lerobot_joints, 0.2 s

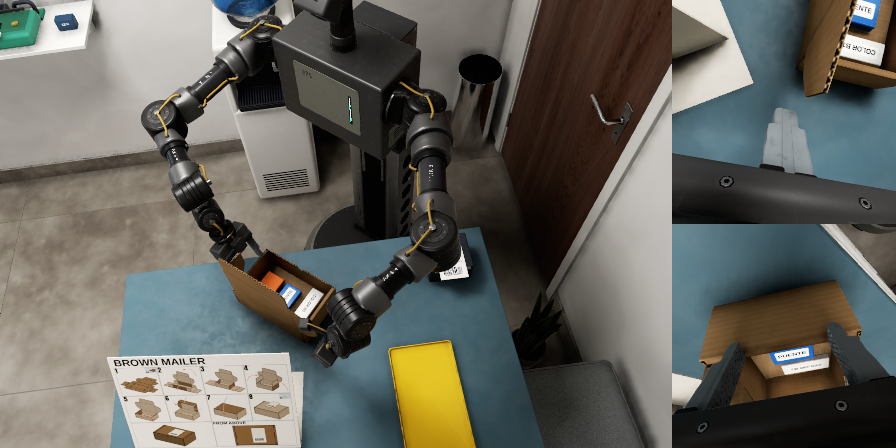R joints 83 13 -93 83 -62 4 64, 546 8 90, -3 42 -91, -100 -8 0, 79. L joints 95 41 -104 63 -70 30 31, 626 346 153, 3 -42 -91, -100 -7 0, 0. Torso joints 798. Base. Camera 938 750 1489, -39 -37 -84, -61 79 -7
{"right_j1.pos": 82.8, "right_j2.pos": 13.1, "right_j3.pos": -92.8, "right_j4.pos": 82.8, "right_j5.pos": -62.0, "right_j6.pos": 4.2, "right_j7.pos": 64.4, "right_grip.pos": 72, "left_j1.pos": 95.1, "left_j2.pos": 41.1, "left_j3.pos": -103.9, "left_j4.pos": 63.4, "left_j5.pos": -69.7, "left_j6.pos": 30.4, "left_j7.pos": 30.7, "left_grip.pos": 0, "t1.pos": 797.9, "forward.pos": 0.0, "left.pos": 0.0, "turn_left.pos": 0.0}

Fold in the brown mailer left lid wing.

{"right_j1.pos": 81.7, "right_j2.pos": 12.5, "right_j3.pos": -93.5, "right_j4.pos": 81.3, "right_j5.pos": -61.4, "right_j6.pos": 3.7, "right_j7.pos": 63.4, "right_grip.pos": 72, "left_j1.pos": 94.9, "left_j2.pos": 39.3, "left_j3.pos": -104.9, "left_j4.pos": 59.8, "left_j5.pos": -69.5, "left_j6.pos": 31.5, "left_j7.pos": 29.2, "left_grip.pos": 0, "t1.pos": 797.6, "forward.pos": 0.1, "left.pos": 0.0, "turn_left.pos": 0.0}
